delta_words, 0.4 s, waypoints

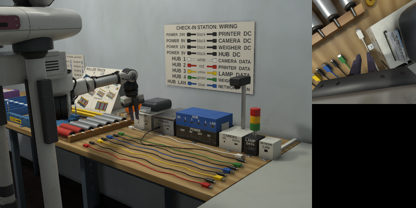R -125 449 1774, 6 99 14, 86 -12 49, 17. Base. Camera 523, -1 21 98, 100 4 0

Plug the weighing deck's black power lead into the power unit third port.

R left 12 down 27 away 27 tipnear 2 ccw 13 tipright 4 B500500500
